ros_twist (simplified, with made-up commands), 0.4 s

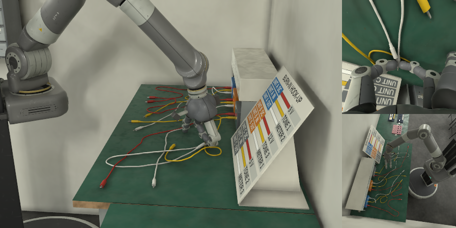R 540 -383 13, 24 -1 -97, 10 99 2, 3, tips 0 -16 158, 30 121 160, 0 10 160, -30 121 160. Base. Camera -120 -1391 560, 43 83 -35, 89 -46 0

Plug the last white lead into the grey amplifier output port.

twist: {linear: {x: -0.016, y: 0.002, z: 0.037}, angular: {x: 0.00, y: 0.00, z: 0.00}}
gripper: {position: 0.000}
thumb: {thumb_x: 0.000, thumb_y: 0.006, thumb_z: -0.002}
index: {index_x: 0.000, index_y: -0.028, index_z: 0.020}
middle: {middle_x: 0.000, middle_y: -0.011, middle_z: -0.007}
ring: {ring_x: 0.000, ring_y: -0.025, ring_z: 0.017}
cmd_vel: {linear: {x: 0.000, y: 0.000}, angular: {z: 0.000}}
